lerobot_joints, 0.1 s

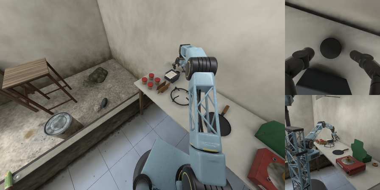R joints -25 61 -8 50 -1 54 117, 979 317 62, 28 -4 -96, -9 -100 1, 73, tips 0 -49 176, 30 125 157, 0 47 178, -30 122 159. Torso joints 431. Base. Camera 4 240 756, 52 30 -80, 50 -87 0
{"j1.pos": -24.6, "j2.pos": 61.3, "j3.pos": -8.2, "j4.pos": 50.3, "j5.pos": -0.7, "j6.pos": 54.2, "j7.pos": 117.2, "grip.pos": 48, "thumb_x.pos": 0.0, "thumb_y.pos": -49.5, "thumb_z.pos": 176.0, "index_x.pos": 30.3, "index_y.pos": 124.8, "index_z.pos": 156.9, "middle_x.pos": 0.0, "middle_y.pos": 46.6, "middle_z.pos": 178.0, "ring_x.pos": -30.3, "ring_y.pos": 122.1, "ring_z.pos": 159.4, "t1.pos": 431.3, "forward.pos": 0.0, "left.pos": 0.0, "turn_left.pos": 0.0}

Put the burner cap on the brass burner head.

{"j1.pos": -24.5, "j2.pos": 61.7, "j3.pos": -8.2, "j4.pos": 50.2, "j5.pos": -0.7, "j6.pos": 53.9, "j7.pos": 117.2, "grip.pos": 47, "thumb_x.pos": 0.0, "thumb_y.pos": -49.2, "thumb_z.pos": 176.1, "index_x.pos": 30.3, "index_y.pos": 124.6, "index_z.pos": 157.1, "middle_x.pos": 0.0, "middle_y.pos": 47.1, "middle_z.pos": 177.4, "ring_x.pos": -30.3, "ring_y.pos": 125.5, "ring_z.pos": 156.4, "t1.pos": 431.3, "forward.pos": 0.0, "left.pos": 0.0, "turn_left.pos": 0.0}
